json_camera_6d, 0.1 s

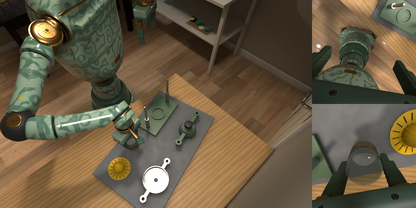R -106 151 801, 4 56 83, -56 70 -44, 55. L -33 -291 772, 5 56 83, -34 79 -51, 110. Base. Camera 826, -5 -56 -83
{"right": {"position": [-0.106, 0.151, 0.801], "rotation": [0.828, 0.443, -0.343, -0.559, 0.700, -0.445], "gripper": 0.055}, "left": {"position": [-0.033, -0.291, 0.772], "rotation": [0.938, 0.262, -0.228, -0.345, 0.788, -0.510], "gripper": 0.110}, "base": [0.000, 0.000, 0.000]}

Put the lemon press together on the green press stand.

{"right": {"position": [-0.105, 0.121, 0.763], "rotation": [0.828, 0.445, -0.342, -0.559, 0.699, -0.445], "gripper": 0.047}, "left": {"position": [-0.034, -0.291, 0.772], "rotation": [0.938, 0.262, -0.229, -0.345, 0.788, -0.510], "gripper": 0.110}, "base": [0.000, 0.000, 0.000]}
